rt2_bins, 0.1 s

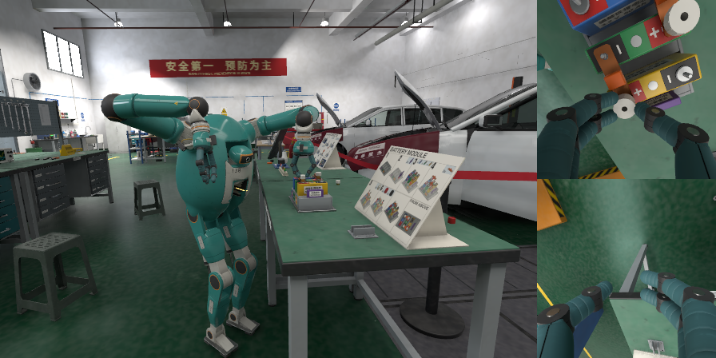R 395 -449 205, 28 -16 -95, -46 84 -28, 31, tips 0 -25 146, 12 24 147, -12 24 147. L 475 28 148, -2 -1 -100, 97 23 -2, 18, tips 0 17 145, 12 -17 147, -12 -17 146. Base. Camera 1101 -1073 378, -58 79 -19, 81 59 -3

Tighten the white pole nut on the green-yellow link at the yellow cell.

0 128 128 128 128 128 128 192 128 128 128 128 128 128 128 128 128 128 128 129 128 126 84 249 128 129 129 128 127 128 128 128 129 128 128 128
